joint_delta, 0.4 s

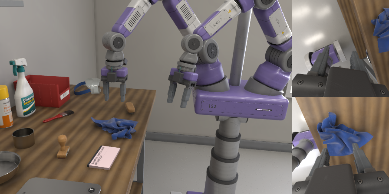R joints 41 13 -15 110 -12 41 -46, 249 -519 1052, 0 0 -100, -3 -100 0, 56. L joints -63 53 0 98 -22 35 46, 276 -272 1062, 16 -17 -97, -56 -83 5, 51. Torso joints 338. Camera 1186 -284 1404, -93 -11 -34, -13 99 3

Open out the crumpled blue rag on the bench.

R591572504402566505381494 L422617518388468465492494
